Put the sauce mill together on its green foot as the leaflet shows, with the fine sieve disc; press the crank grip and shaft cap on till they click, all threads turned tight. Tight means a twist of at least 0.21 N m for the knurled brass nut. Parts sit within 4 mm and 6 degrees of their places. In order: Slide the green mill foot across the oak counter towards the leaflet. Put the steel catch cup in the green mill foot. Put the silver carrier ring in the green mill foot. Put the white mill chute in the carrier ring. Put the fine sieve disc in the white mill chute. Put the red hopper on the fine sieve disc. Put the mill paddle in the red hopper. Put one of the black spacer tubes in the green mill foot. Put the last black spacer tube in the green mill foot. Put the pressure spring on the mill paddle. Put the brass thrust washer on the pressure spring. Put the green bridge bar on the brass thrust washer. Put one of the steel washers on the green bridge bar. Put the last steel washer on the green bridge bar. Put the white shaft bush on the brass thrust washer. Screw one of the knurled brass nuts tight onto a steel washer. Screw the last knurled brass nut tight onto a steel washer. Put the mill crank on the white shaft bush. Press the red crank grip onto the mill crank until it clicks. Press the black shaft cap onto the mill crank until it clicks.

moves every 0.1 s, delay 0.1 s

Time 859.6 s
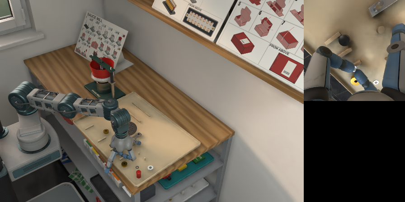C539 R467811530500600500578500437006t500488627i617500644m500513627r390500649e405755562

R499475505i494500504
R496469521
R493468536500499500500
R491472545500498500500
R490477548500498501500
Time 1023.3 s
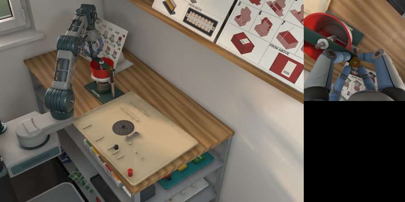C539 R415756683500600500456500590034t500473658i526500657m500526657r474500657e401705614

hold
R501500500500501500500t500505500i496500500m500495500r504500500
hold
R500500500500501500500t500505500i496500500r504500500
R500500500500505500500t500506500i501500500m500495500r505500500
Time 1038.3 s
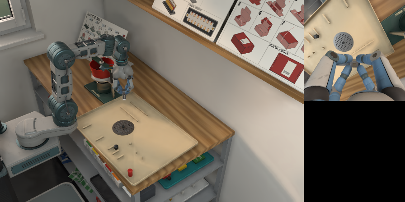C539 R464760601500600500562500578024t500480657i519500656m500523657r476500657e405687561

R489493519500481500500t499511495i484501492m497481490r520501489
R489493520500481500500t499512494i482501490m497479489r522501488
R489493521500481500500t499514493i479501488m497476487r525501486
R489493520500482500500t499516492i477501487m497474485r527501485
R489493520500482501500t499515492i477501487m497474485r527501484
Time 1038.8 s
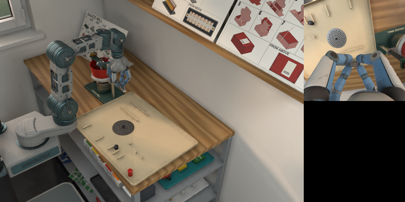C539 R458756612500600500532500595024t500481657i519500656m500523657r477500657e404687564

R489492520500481501500t499515492i478501487m497474485r527501484
R489492520500481500500i478501487m497474485r527501484
R488493520500481500500t499513494i480501489m497476487r525501486
R488493520500481500500t499512495i483502491m496478489r523501488
R489493520500481500500t499513494i481502490m496476487r525501486
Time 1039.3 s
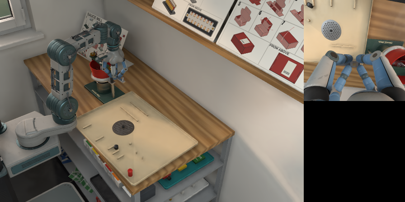C539 R452752623500600500497500600023t500481656i519500656m500523657r477500657e405687568

R490493520500482500500t499515493i478502488m496473485r528501484
R489493520500482500500t499515492i478502488m496473485r528501484
R489493520500481500500t499515492i478502488m496474485r528501484
R489492520501481500500t499515493i478502488m496473485r528502484
R489492520501481500500t499515493i478502488m496473485r528502484
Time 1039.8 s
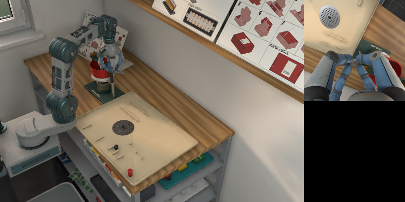C539 R447749633500600500463500593023t500481656i519500656m500523657r477500657e405688574

R489493520500481500500t499514493i479502488m496473485r528502484
R489493520500481500500t499515493i479502488m496473485r528502484
R489494520500482500500t499515493i479502489m496473485r528502484
R488494519500482500500t499515493i479502489m496473485r529502484e502505514
R488493520500481500500t499515493i479502489m496473485r529502484
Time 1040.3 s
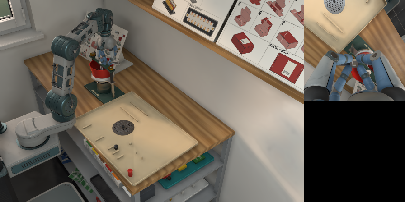C539 R441745644500600500434500575023t500481657i519500656m500523657r477500657e406689581

R489493520500481500500t499515492i479502488m496473484r529502483
R489493520501481500500t499515493i479502489m496473485r528502484
R489493520501481500500t499515493i479502489m496473485r528502484
R489493520500482500500t499514493i479502489m496473485r528502484
R489493520500482500500t499514492i479502488m496473484r528502483
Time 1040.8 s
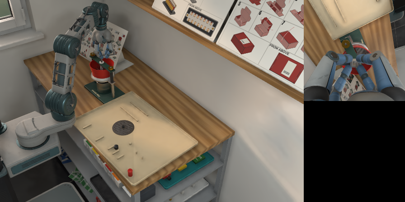C539 R435741655500600500412500547023t500481657i519500656m500523657r477500657e405692590

R489495520500481500500t499515492i479502488m496473484r529502483
R489496520500481500500t499514493i479502489m496473485r528502484
R489500520500482500500t499514493i479502489m496473485r528502484
R490506518500484500500t499514493i479502489m496473485r528502484
R494514510500490500500t499514494i479502489m496473485r528502484
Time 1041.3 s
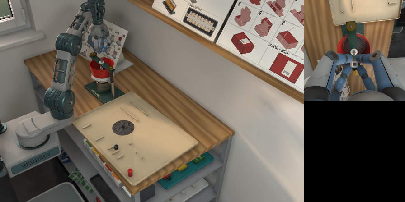C539 R429739666500600500401500515023t500481656i519500656m500523657r477500657e404696601

R498520503501496500500t499514494i480502489m496473485r528502484
R500519500t499514493i480502489m496473484r528502483
R500514500t499514493i480502489m496473484r529502483
R500507500t499514493i480502489m496473484r529502483
Rt499514493i480502489m495473485r528502483
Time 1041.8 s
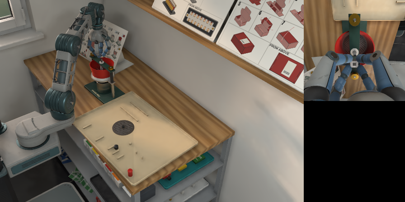C539 R428748668500600500400500509023t500481657i519500656m500523656r477500657e404697601

Rt499514493i480502489m495474485r528502484
Rt499514493i480502489m495474485r528502483
Rt499514493i480502489m495473485r529502483
R502501498t499514493i480502489m495473484r529502483
R503502496t499514493i480502489m495473485r528502483
R503502495t499514493i480502489m495474485r528502483
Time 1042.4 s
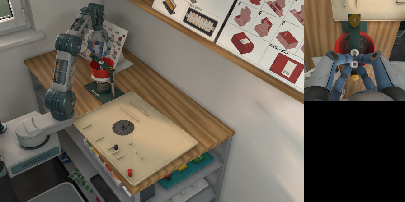C539 R428748667500600500400500509023t500481657i519500656m500523656r477500657e404696600

R503502494501501500500t499514493i480502489m495474485r528502483
R503502495t499514493i480502489m495473485r528502483
R503502496t499514493i480502489m495473484r528502483
R502503498t499514493i480502489m495473485r528502483
R500505499t499514493i480502489m495474485r528502483
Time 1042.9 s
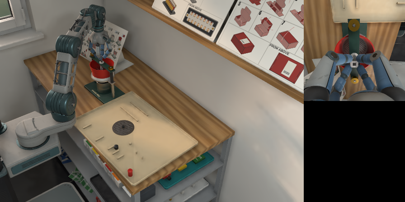C539 R430750665500600501400500510023t500481657i519500656m500523656r477500657e405696597

R500505499t499514493i481502489m495474485r528502483
R500505500t499514493i481502490m495473485r528502483
R500508500t499514493i481502490m495473485r528502483
R500511500t499514493i481502490m495473485r528502483
R500510500t499514493i481502490m495474485r528502483
